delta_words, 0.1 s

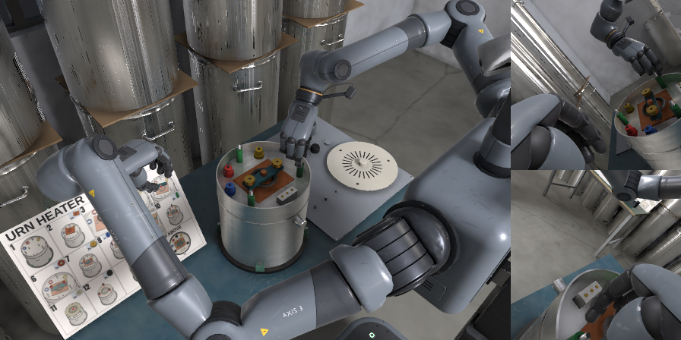R 110 704 754, 0 100 0, -48 0 -88, 12, tips 16 26 124, 25 66 125, 6 44 74, -13 40 66. L -197 619 598, 18 94 30, -49 35 -80, 20, tips 17 -29 123, 25 -65 125, 6 -65 124, -14 -66 121. Base. Camera 991, 0 70 71, 100 0 0

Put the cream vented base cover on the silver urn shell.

R up 23 open 1t500500500i500500500m500500500r500500501 L right 0 open 1t500501500i500500500m500500500r500500500 B500500500
